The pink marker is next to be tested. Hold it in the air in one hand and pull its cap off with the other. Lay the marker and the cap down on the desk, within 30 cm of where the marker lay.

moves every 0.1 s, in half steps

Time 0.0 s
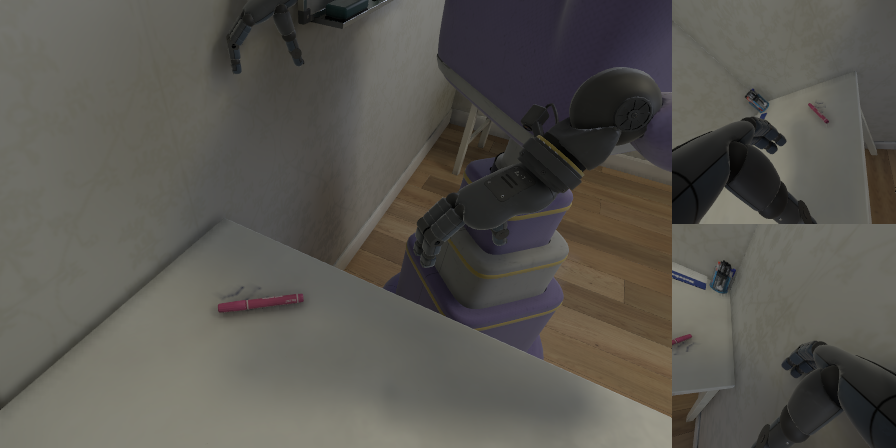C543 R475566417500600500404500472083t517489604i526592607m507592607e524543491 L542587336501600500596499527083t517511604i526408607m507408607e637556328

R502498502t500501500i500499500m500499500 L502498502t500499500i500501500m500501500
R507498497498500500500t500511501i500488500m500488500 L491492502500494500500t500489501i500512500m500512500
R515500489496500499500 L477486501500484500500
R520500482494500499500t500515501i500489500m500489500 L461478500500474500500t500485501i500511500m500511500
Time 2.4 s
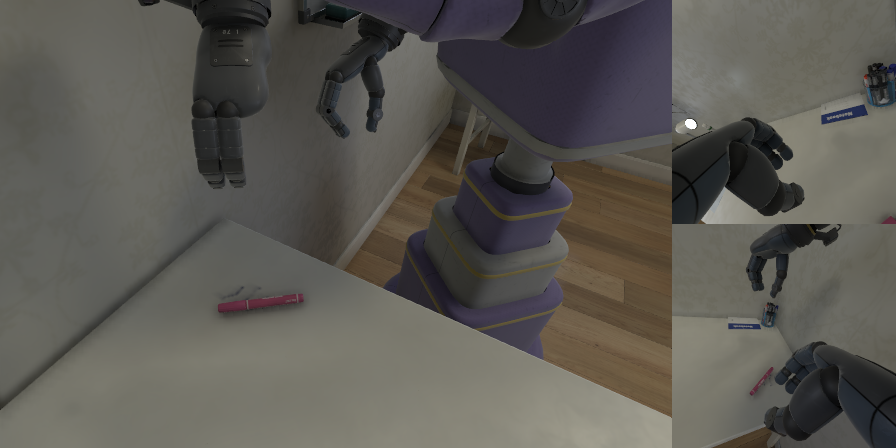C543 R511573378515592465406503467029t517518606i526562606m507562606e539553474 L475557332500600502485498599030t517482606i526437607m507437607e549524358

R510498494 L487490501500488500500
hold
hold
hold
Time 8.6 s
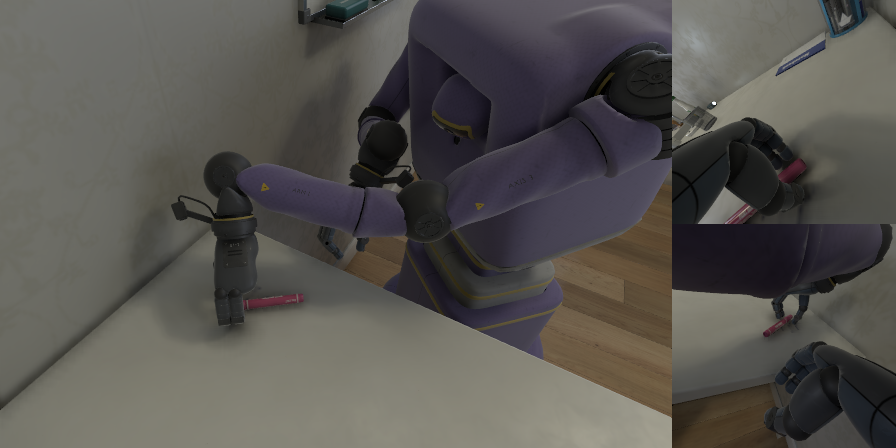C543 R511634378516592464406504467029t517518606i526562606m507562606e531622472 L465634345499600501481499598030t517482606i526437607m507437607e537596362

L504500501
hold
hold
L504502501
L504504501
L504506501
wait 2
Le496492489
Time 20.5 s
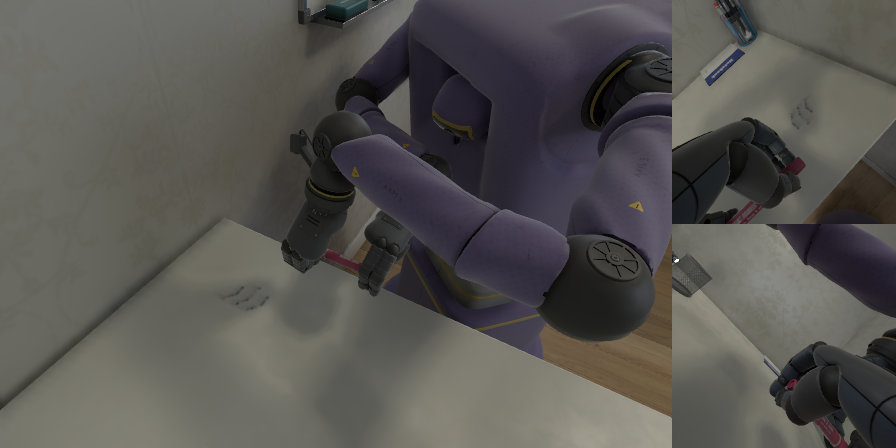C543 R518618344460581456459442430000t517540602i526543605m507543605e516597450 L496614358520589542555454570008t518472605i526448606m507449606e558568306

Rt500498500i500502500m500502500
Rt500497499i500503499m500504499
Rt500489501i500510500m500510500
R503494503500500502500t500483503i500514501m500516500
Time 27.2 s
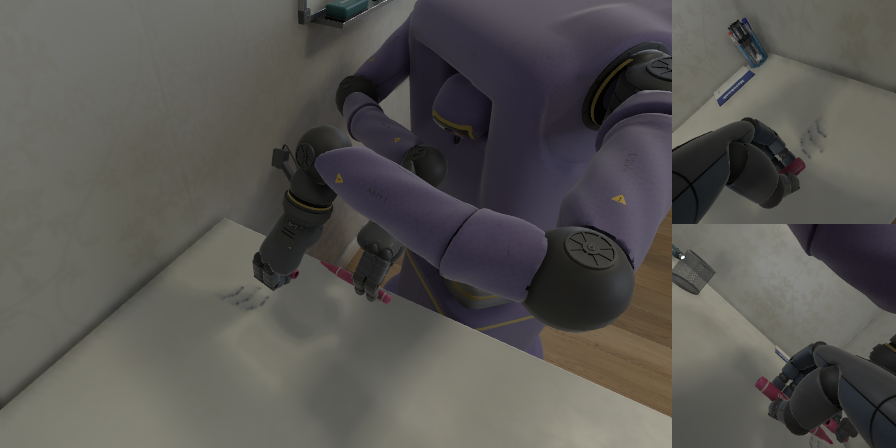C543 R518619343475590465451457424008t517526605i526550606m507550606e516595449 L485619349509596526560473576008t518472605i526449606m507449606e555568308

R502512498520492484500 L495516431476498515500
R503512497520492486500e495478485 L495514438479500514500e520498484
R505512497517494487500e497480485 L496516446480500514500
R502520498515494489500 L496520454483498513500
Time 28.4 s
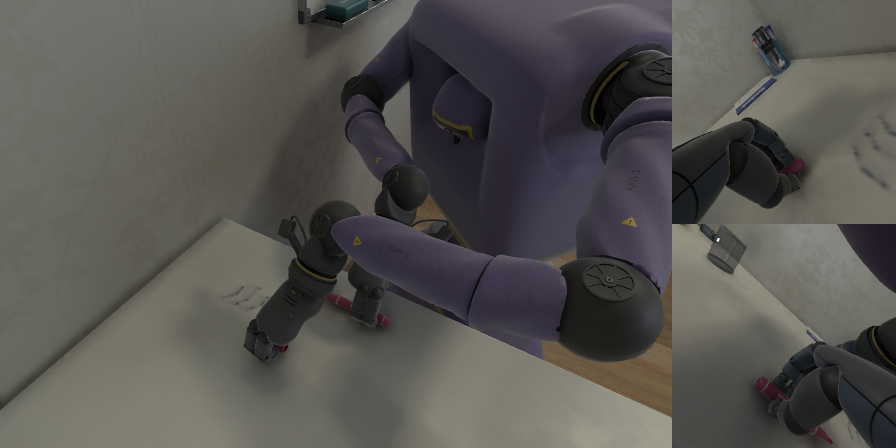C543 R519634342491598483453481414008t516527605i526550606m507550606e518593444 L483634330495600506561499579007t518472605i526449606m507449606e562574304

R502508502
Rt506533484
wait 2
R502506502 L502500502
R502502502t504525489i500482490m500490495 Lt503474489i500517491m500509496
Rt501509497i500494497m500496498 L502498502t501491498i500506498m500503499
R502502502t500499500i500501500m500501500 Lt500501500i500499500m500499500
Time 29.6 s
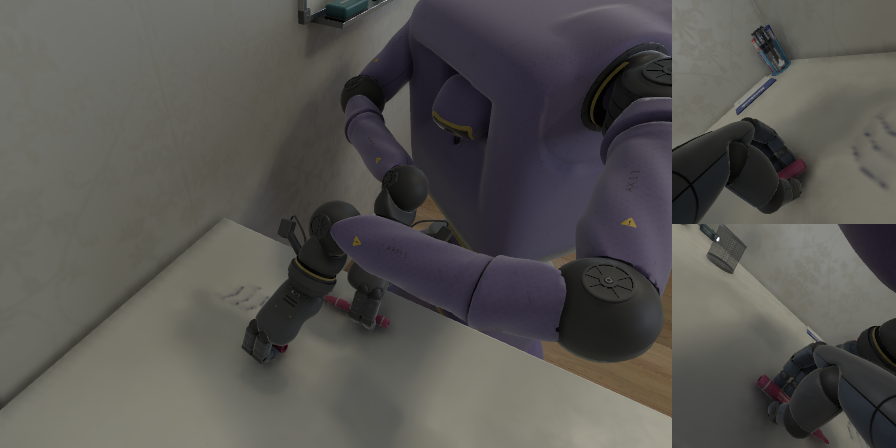C543 R518634342491598483453481414016t517525604i526556607m507556607e518593444 L483634330495600506561498579018t517477605i526443606m507443606e562574304

Rt500491502i500504500m500504500 Lt500503501i500496501m500492501
R501500504t500486501i500506500m500506500 L502496502t500506501i500494501m500488501
R501488504t501478500i500510500m500510500 L502484502t500510500i500490501m500483500
R501476504t501477500i500509500m500509500 L500470502m500482499
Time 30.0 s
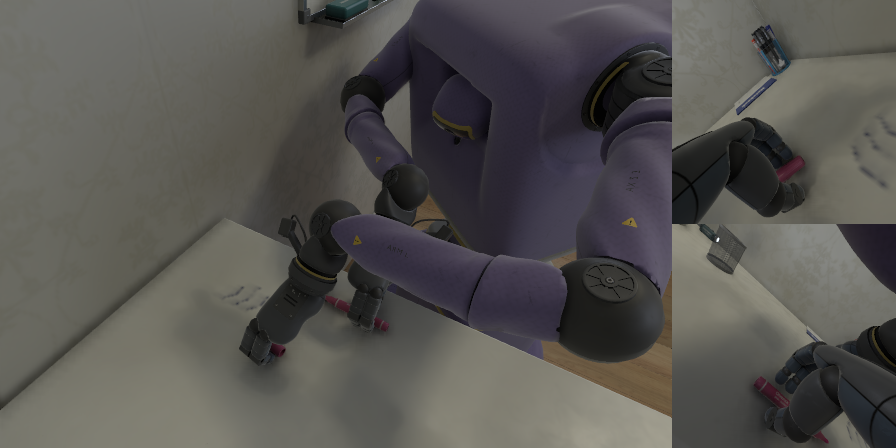C543 R518633342491598484453482414036t517514605i526565606m507565606e518593444 L483633330495600506561498579037t517485606i526433607m507433607e562573304

R502456502t500488500e486476499 L500454502m500493500e497476497
R502442502t500503500e479458495 L502442502t500502500m500501500
R502430502t499508500e475446494 L503430503
R501424504t500507500e475438494 L504424501m500502500
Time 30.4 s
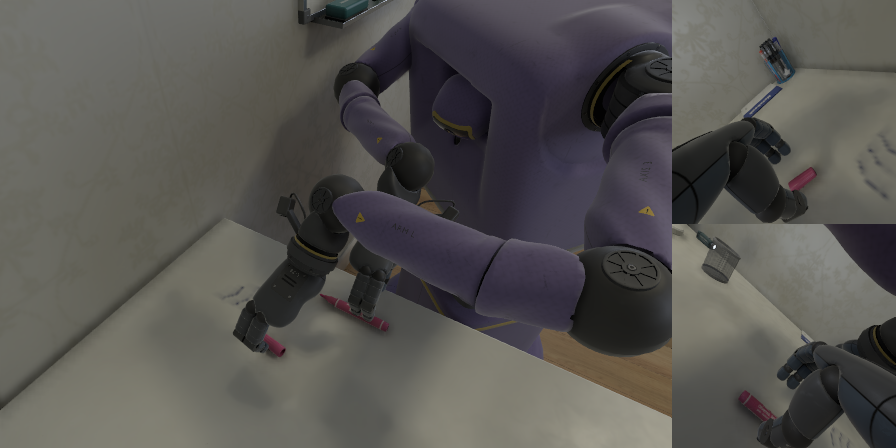C543 R518622342491598483453481414049t517506605i526570606m507570606e514585443 L483622330495600506561498579046t517490605i526428607m507428607e563568303

R502424502e477436495 L502424500
R502434502e481442494 L502434502
R503460503e490464498 L502460502
hold
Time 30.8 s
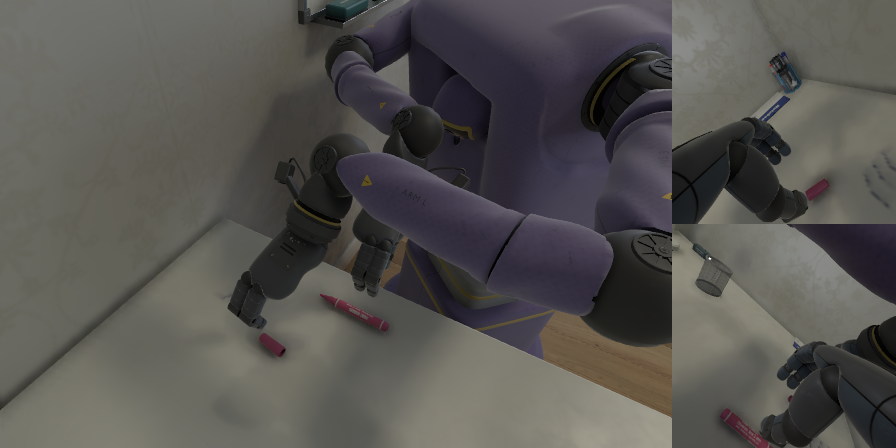C543 R518609342491598483453481414045t517509605i526570606m507570606e510574442 L483609330495600506561498579045t517490605i526429607m507429607e563562302

L502496502
hold
R500498502
hold
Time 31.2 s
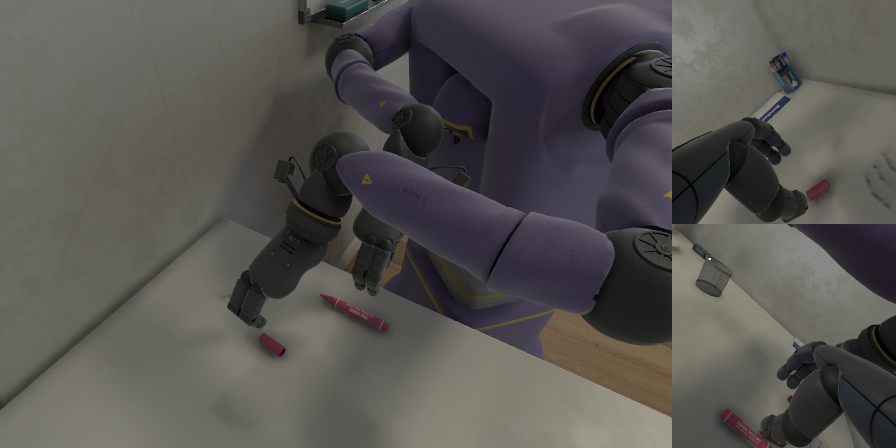C543 R518609342491598483452481414045t517509605i526570606m507570606e510574442 L483609329495600506561498579045t517490605i526429607m507429607e563562302

hold
hold
hold
hold
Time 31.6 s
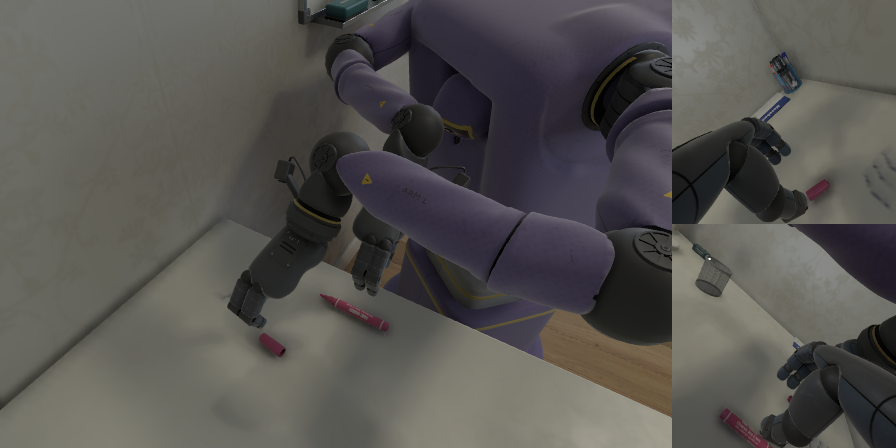C543 R518609342491598483452481414045t517509605i526570606m507570606e510574442 L483609330495600506561498579045t517490605i526429607m507429607e563562302

hold
hold
hold
hold
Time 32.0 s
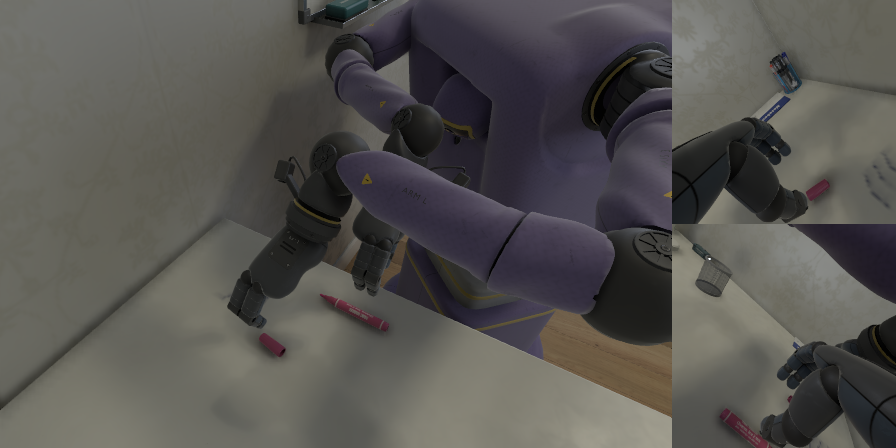C543 R518609342491598483452481414045t517509605i526570606m507570606e510574442 L483609330495600506561498579045t517490605i526429607m507429607e563562302

done
